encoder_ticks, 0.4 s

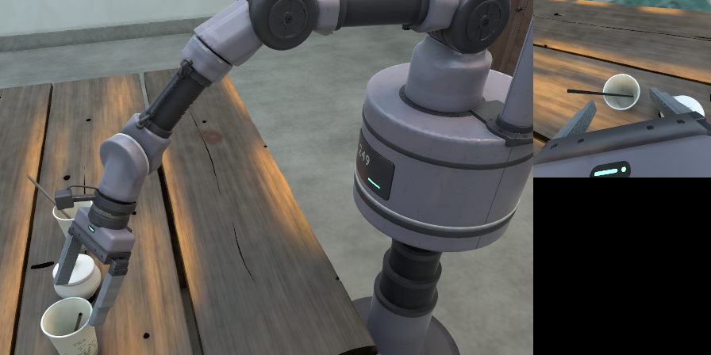R joints -3 77 59 43 22 106, 743 105 878, 48 27 -83, 49 -87 0, 110. Torso joints 257. Camera 589 703 1517, -23 -77 -59, -96 28 0
2010,2925,2723,2533,2294,3254,110,257

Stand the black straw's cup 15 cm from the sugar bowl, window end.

2034,2742,2955,2653,2280,3113,110,257
